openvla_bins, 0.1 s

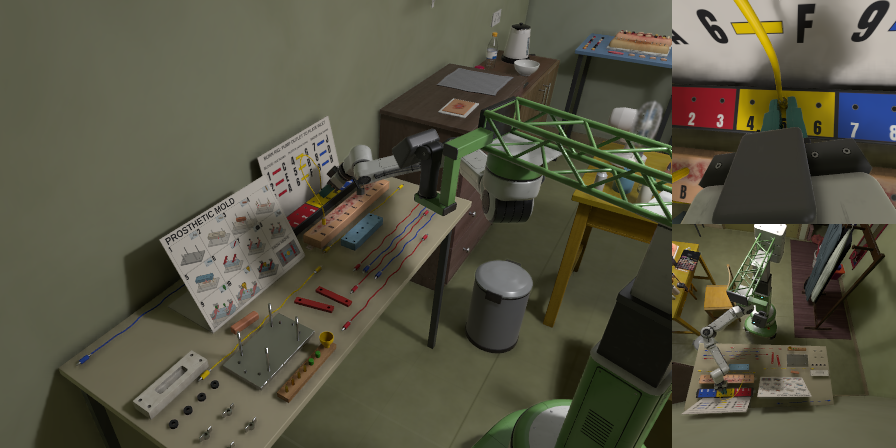R -44 -120 1986, -59 49 63, 37 -54 76, 12. Base. Camera 1086, -1 -82 -57

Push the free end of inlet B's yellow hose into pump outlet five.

132 126 125 129 129 127 72 128 128 128
